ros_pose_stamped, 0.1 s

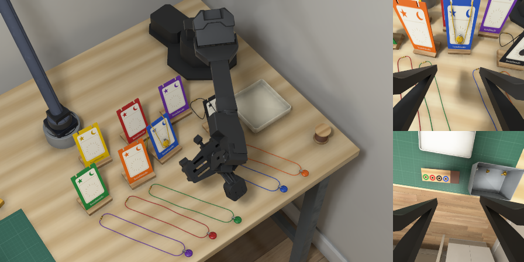R 396 -470 200, -2 -2 -100, -6 100 -2, 66. L 351 152 97, -67 1 -74, 4 100 -2, 66. Camera 1006 -452 1454, -42 40 -81, 70 71 -2
right_pose: {position: {x: 0.3955, y: -0.4703, z: 0.2000}, orientation: {x: 0.032, y: -0.999, z: 0.008, w: 0.010}}
right_gripper: {position: 0.0660}
left_pose: {position: {x: 0.3509, y: 0.1524, z: 0.0971}, orientation: {x: -0.020, y: -0.933, z: 0.001, w: 0.358}}
left_gripper: {position: 0.0659}

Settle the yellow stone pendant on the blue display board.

right_pose: {position: {x: 0.3957, y: -0.4703, z: 0.1998}, orientation: {x: 0.031, y: -0.999, z: 0.007, w: 0.010}}
left_pose: {position: {x: 0.3685, y: 0.1524, z: 0.1170}, orientation: {x: -0.021, y: -0.940, z: 0.000, w: 0.342}}
